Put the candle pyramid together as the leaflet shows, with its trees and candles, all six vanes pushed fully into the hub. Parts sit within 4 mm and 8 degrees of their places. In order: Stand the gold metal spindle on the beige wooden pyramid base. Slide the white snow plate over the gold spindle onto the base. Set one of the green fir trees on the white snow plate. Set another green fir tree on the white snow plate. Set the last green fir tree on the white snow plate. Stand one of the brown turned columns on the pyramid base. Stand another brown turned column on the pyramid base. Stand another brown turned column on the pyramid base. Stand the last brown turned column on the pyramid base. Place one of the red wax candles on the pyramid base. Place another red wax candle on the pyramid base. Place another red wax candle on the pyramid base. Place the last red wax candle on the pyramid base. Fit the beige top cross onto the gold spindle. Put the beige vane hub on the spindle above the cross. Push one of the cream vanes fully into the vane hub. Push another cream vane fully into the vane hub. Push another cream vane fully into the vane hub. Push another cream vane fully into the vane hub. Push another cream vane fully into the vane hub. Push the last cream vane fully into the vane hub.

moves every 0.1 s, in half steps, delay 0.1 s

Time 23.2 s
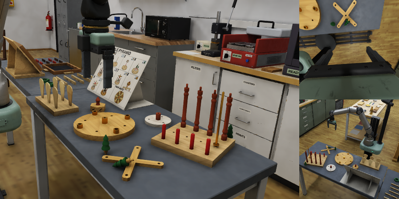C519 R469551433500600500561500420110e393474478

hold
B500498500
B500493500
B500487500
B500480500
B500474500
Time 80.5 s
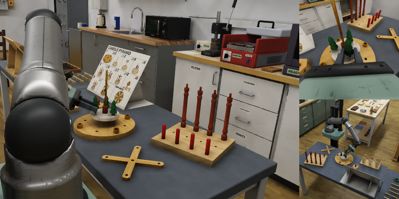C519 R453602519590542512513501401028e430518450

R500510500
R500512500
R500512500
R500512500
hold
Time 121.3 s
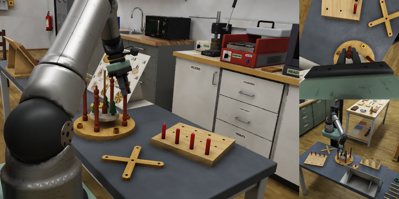C519 R483585519530595488461501408024e468498441

hold
hold
hold
hold
hold
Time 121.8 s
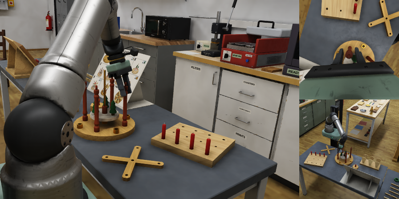C519 R483585519530595488461501408037e468498441

R494482504
R488460507
R482434507
R482418507e495488490
R486408505
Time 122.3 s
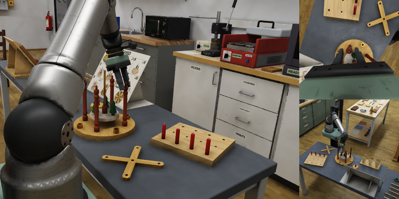C519 R480574520530595488461501408037e466495440

R496402500
R498404500
R500412500
R500432500
R500454498
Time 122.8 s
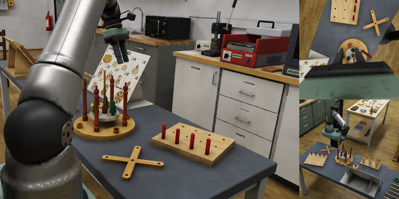C519 R479549521530595488461501408037e464493437

R500478500
hold
hold
hold
hold
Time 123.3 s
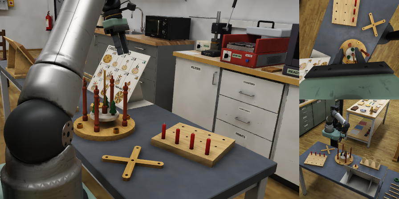C519 R479545521530595488461501408037e464493437

B500503500
B500513500
B500527500
B500541499
B501551499
B501557499
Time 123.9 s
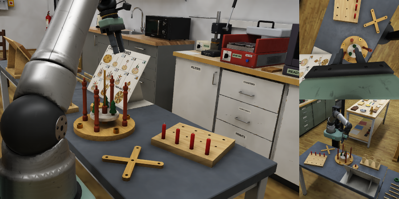C519 R471545531530595488461501408037e454493451

B500559499
B500558499
B500552499
B500542499
B500529500
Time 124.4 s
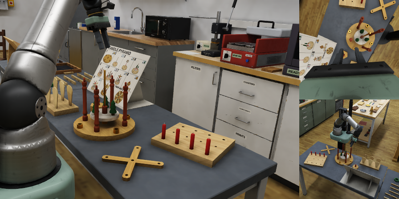C519 R453545556530595488460500408037e437493474

B500516500
hold
hold
hold
hold
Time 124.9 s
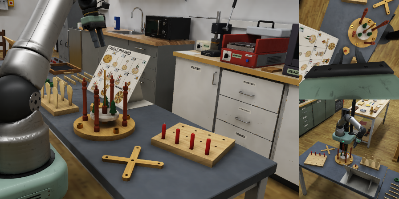C519 R450545560530595488460501408037e434493477

hold
hold
R513498487
R529498474
R550508455
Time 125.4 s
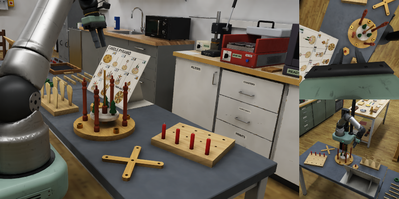C519 R453545558530595488460501408037e436490474

R563524442
R571534436
R571540436
R569546436500506502500
R568546434500512502500
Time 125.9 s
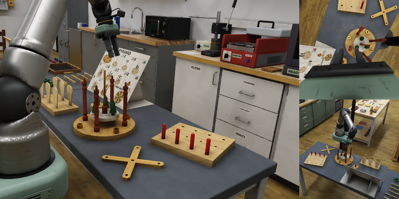C519 R471554541529595487459501409037e442479461

R568548434502516502500
R569548436502518502500
R569550436500520502500
R567554438500520502500
R565554438502520502500
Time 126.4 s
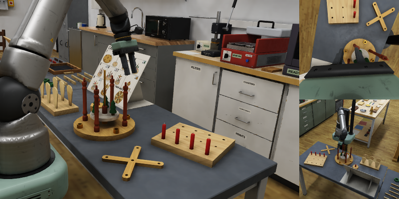C519 R490568523525595484444501417037e448477454

R565554438502520502500e533502484
R565556438502520502500
R565558438502520502500
R561560441502520502500
R559562443502520502500
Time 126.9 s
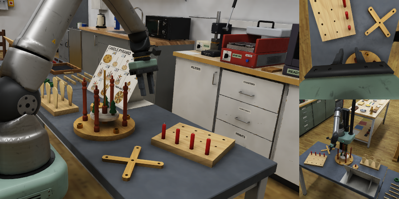C519 R507584506520596481429501430037e457479452

R555566445500520502500
R549566451500518502500
R536556466502510502500
R521540479502504500500
R508522492
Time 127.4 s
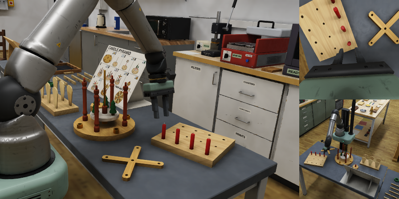C519 R519600495515597480420500439037e466484454

R502506498500500500500
R500500500
hold
hold
R502514496
R506530492
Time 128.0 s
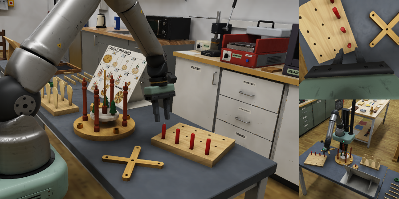C519 R519601495516597480420500439037e467485454

R507540488
R507542488
R505538490
R506530494
R504516496
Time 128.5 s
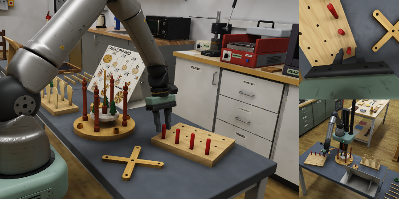C519 R521612492515597480420500439037e470489457

hold
R500500500
R500500500498500500464
hold
hold
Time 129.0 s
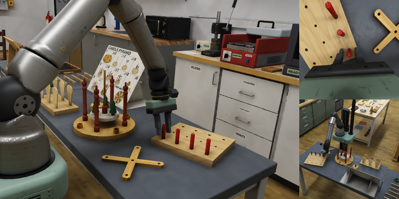C519 R521613491515597479420500439019e471490458

hold
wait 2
R498480500
R498460502
R494440504e486470471
R488426509
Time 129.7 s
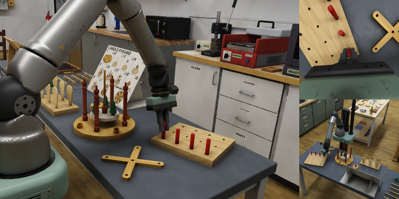C519 R520607492516597479421500439013e468486454

R479412513
R465406524
R458406530
R452410535
R446416539
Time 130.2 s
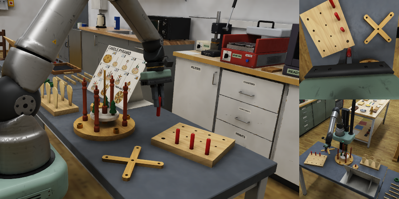C519 R512582498516597480421500439013e457476447

R440420543
R436426546
R433432550
R427440552
R423448556
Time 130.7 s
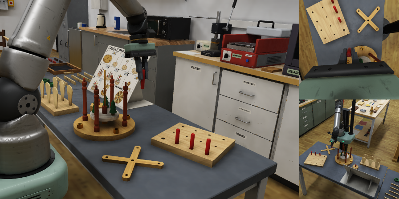C519 R495562510516597479421500439013e448473446

R419462559
R415474561
R413490563
R415506563
R417526561e488524545
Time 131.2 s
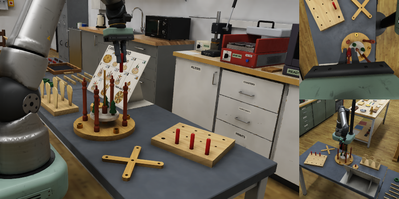C519 R474554525515597479420500439013e443475452

R421544556e491528549
R429562552e487534551
R437574548e485536551
R448586539502500500500e489538549
R458594530
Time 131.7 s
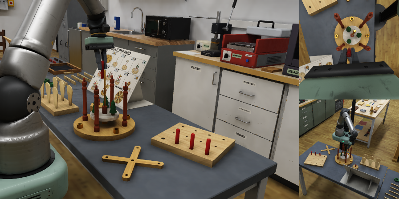C519 R452570541516596479420500439013e439485469

R467600524
R475600519
R485596511
R492586506
R498562502
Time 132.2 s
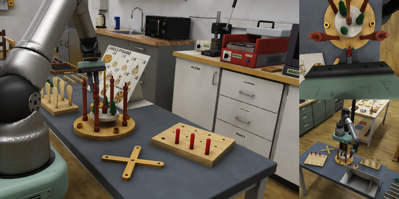C519 R445596546516597479420500439013e437497480

R498538502
R498516500
hold
R500500500
R500500500
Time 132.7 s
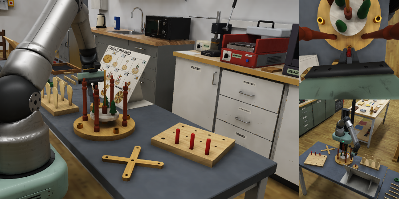C519 R445604547516597480420500440013e437499482

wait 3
R502502498498500498500
R504504498
R502508498
R502508498
R500510500
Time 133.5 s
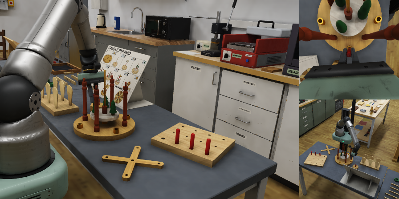C519 R445605546516596479420500440013e437499482

R500512500
R500514500
R500514500
R500514500
R500514500
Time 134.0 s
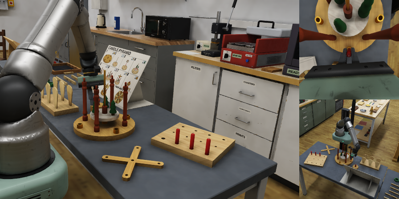C519 R445608546516596479420500439013e437501484

hold
R502504500
hold
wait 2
R500504500500500500517
hold
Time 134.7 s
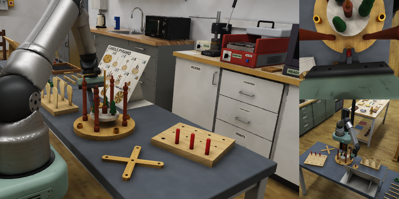C519 R445610546516596479420500439013e437502484

hold
hold
hold
hold
R496478504e504494496
R493452510e501486490
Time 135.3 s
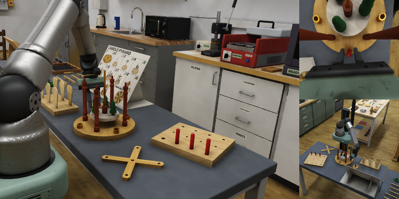C519 R445608546516596479420500439030e437501484

R491428517e495480486
R489412521e493478484
R499400520498500498500e495480486
R515396517496500498506
R537404512496500498500
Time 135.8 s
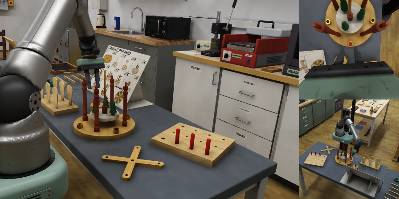C519 R444587551517596478420500439030e436497480

R558414505
R580434492498500496500
R593454479496500496500
R598474467496500498500
R600490458496500498500
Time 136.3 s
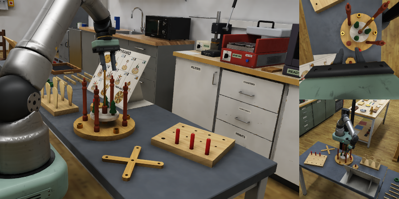C519 R466568548519595475420500439036e443492475

R599502450496500496500
R595512447
R591520441498500498500e538484470
R587524437498500498500e536486470
R582530433496500498500e531488472
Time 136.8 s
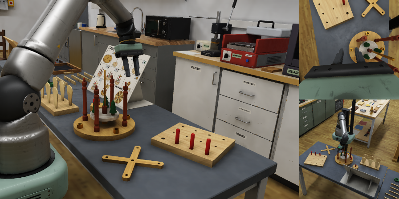C519 R490571534521594473420500439036e451488469

R576534432496500496500e527490474
R574536430
R570540426498500498500
R566544424498500498500
R564546424496500498500
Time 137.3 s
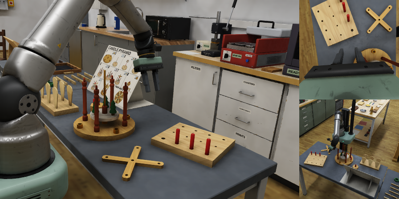C519 R512582512523593470420500439036e460485460

R560546423496500496500
R556550423
R550554425498500498500
R544556429498500498500
R531548448
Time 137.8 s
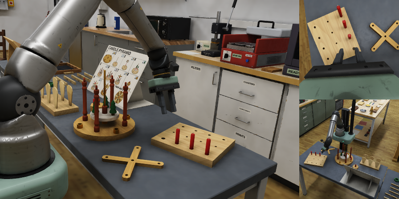C519 R527597492525591467420500439036e467486457

R518536467e522510495
R509520485
hold
R500500500
hold
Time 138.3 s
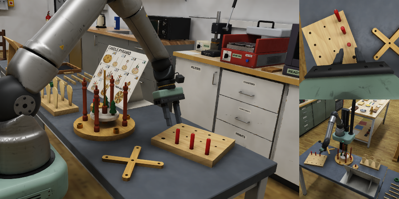C519 R530602487525591467420500439036e470488456

hold
R504512492
R509528485
R513538483498500500500
R513538483
R511534485500500498500
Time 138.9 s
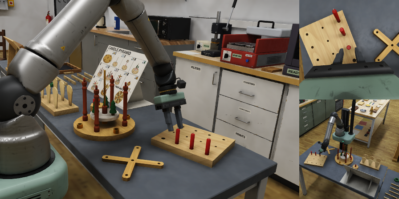C519 R532608484525591466420499439036e473491458

R509530487
R506518494
hold
hold
R498500502500500500464
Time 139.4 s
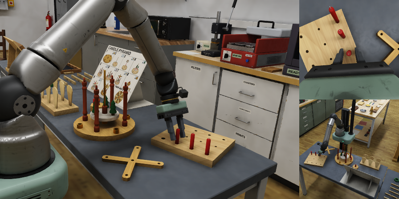C519 R533613482526591466420500440036e474493459

hold
R500500500
hold
hold
hold
R500480500
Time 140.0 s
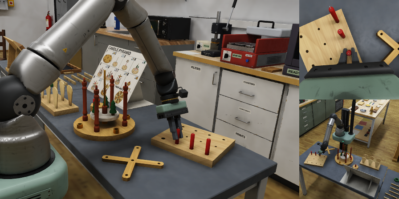C519 R533613482526591466420500440013e474493459

R498462498
R485460491500498500500
R471464480500496500500
R446464469500486500500
R424466460500478500500
